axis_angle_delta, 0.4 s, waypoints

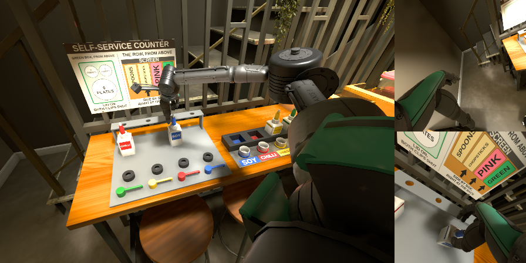R 583 -406 152, 0 -1 -100, 84 -54 1, 46, tips 15 16 124, 24 77 125, 6 77 125, -10 40 66, -22 39 60. L 326 375 537, 0 0 -100, -100 0 0, 96, tips 15 12 123, 21 -106 124, 4 -106 125, -13 -107 122, -28 -104 102. Base. Head -45 36. Camera 67 -62 525, 57 -57 -59, -71 -71 1

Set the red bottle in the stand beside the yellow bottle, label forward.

right position: 7.3 14.9 -0.5; rotation: 0.52 -0.52 0.68 0.6; gripper: 4.6; thumb: 0.0 0.0 0.0; index: 0.0 0.0 0.0; middle: 0.0 0.0 0.0; ring: 0.0 0.0 0.0; little: 0.1 0.0 0.0
left position: 0.0 0.0 0.0
base: 0.0 0.0 0.0
